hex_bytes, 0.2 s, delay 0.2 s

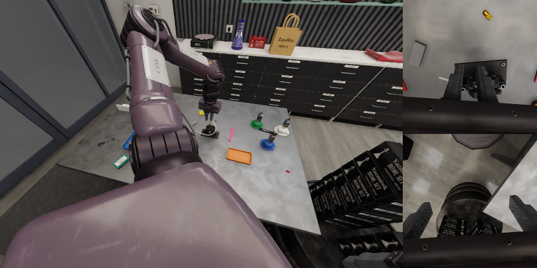R 257 287 -70, 0 100 0, -38 0 93, 110. L 43 526 574, -1 100 0, 91 1 -41, 17. Base. Head 68 49. Camera 603, 0 75 66, 100 0 0

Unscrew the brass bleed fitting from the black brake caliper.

8008008008008008000007FE7FA8037FA7FED41D77800800800800800
